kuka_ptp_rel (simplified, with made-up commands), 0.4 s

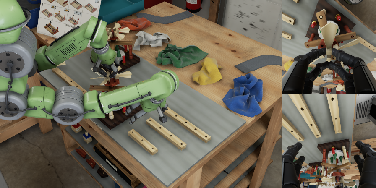R joints 35 -18 78 46 149 150 -72, 454 -319 1022, 13 48 -87, -97 26 0, 124, tips 19 -70 147, 18 70 147, -18 70 146, -18 -70 146. L joints -47 5 56 63 88 159 84, 465 -93 1087, 29 17 -94, -47 88 1, 5, tips 18 10 146, 18 -11 146, -18 -4 146, -18 5 146. Torso joints 821. Base. Camera -177 -999 1885, 51 57 -64, 73 -68 -2

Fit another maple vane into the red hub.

R: GRIP(125.1)
L: PTP_REL {A1 0.51, A2 0.71, A3 -1.41, A4 0.20, A5 0.93, A6 -0.18, A7 0.61}
L: GRIP(0.0)
